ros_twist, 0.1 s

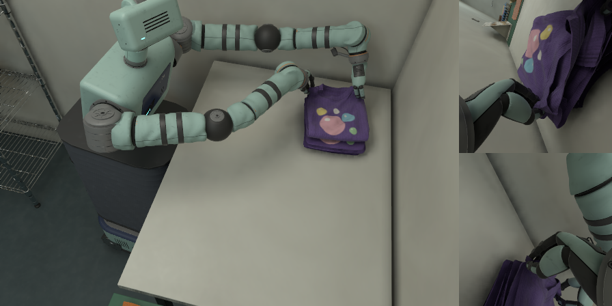R 581 279 77, 40 16 -91, -2 99 16, 1, tips 13 34 103, 18 46 104, 3 49 105. L 751 320 83, 32 18 -93, -25 96 10, 0, tips 14 -35 103, 18 -48 105, 4 -47 104. Base. Camera 676 -770 1018, -22 58 -79, 94 35 0

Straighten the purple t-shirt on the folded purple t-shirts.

right_twist: {linear: {x: -0.001, y: 0.012, z: 0.001}, angular: {x: 0.10, y: -0.05, z: 0.03}}
right_gripper: {position: 0.000}
right_thumb: {thumb_x: 0.000, thumb_y: 0.000, thumb_z: 0.000}
right_index: {index_x: 0.000, index_y: 0.000, index_z: 0.000}
right_middle: {middle_x: 0.000, middle_y: 0.000, middle_z: 0.000}
left_twist: {linear: {x: 0.004, y: 0.011, z: 0.002}, angular: {x: 0.10, y: 0.01, z: -0.05}}
left_gripper: {position: 0.001}
left_thumb: {thumb_x: 0.000, thumb_y: 0.000, thumb_z: 0.000}
left_index: {index_x: 0.000, index_y: 0.000, index_z: 0.000}
left_middle: {middle_x: 0.000, middle_y: 0.000, middle_z: 0.000}
cmd_vel: {linear: {x: 0.000, y: 0.000}, angular: {z: 0.00}}
